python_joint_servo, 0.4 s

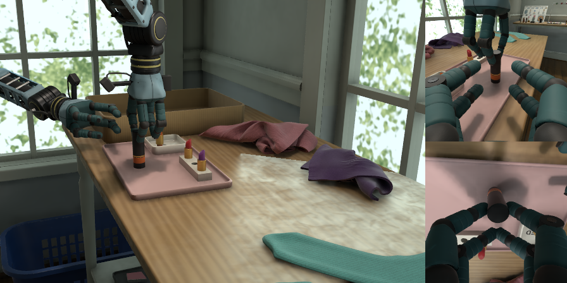R joints -37 135 11 107 -57 50 129, 446 -334 835, 1 4 -100, 27 96 4, 17, tips 18 -15 129, 19 18 131, -19 5 126, -19 -5 126. L joints 51 13 -89 87 -149 -5 -70, 409 -233 842, 19 -98 -7, -98 -19 0, 37, tips 18 27 131, 19 -27 131, -19 -26 131, -19 26 131. Torso joints 604. Camera -101 -1163 1126, 63 72 -29, 75 -66 2
right.servo_j([-0.639, 2.349, 0.188, 1.868, -0.994, 0.868, 2.260])
right.gripper.move(0.017)
right.move_thumb(0.018, -0.015, 0.129)
right.move_index(0.019, 0.018, 0.131)
right.move_middle(-0.019, 0.005, 0.126)
right.move_ring(-0.019, -0.005, 0.126)
left.servo_j([0.882, 0.220, -1.549, 1.526, -2.593, -0.090, -1.225])
left.gripper.move(0.037)
left.move_thumb(0.018, 0.027, 0.131)
left.move_index(0.019, -0.027, 0.131)
left.move_middle(-0.019, -0.026, 0.131)
left.move_ring(-0.019, 0.026, 0.131)
torso.move(0.604)

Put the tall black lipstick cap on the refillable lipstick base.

right.servo_j([-0.599, 2.334, 0.184, 1.886, -1.005, 0.891, 2.277])
right.gripper.move(0.002)
right.move_thumb(0.019, 0.011, 0.114)
right.move_index(0.019, -0.025, 0.101)
right.move_middle(-0.019, -0.023, 0.104)
right.move_ring(-0.019, 0.023, 0.106)
left.servo_j([0.883, 0.222, -1.546, 1.532, -2.592, -0.085, -1.225])
left.move_thumb(0.018, 0.026, 0.131)
left.move_index(0.019, -0.027, 0.130)
left.move_middle(-0.019, -0.026, 0.130)
left.move_ring(-0.019, 0.025, 0.130)
torso.move(0.603)
